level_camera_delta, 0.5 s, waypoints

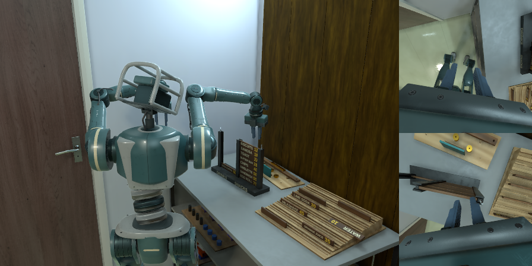R 289 607 1733, 9 98 16, 84 0 -54, 21. L -206 549 1771, 0 100 0, 100 0 2, 36. Base. Camera 918, 0 32 95, 100 1 0

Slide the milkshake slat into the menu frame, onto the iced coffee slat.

R584512367499595501500 L500500500 B500500500
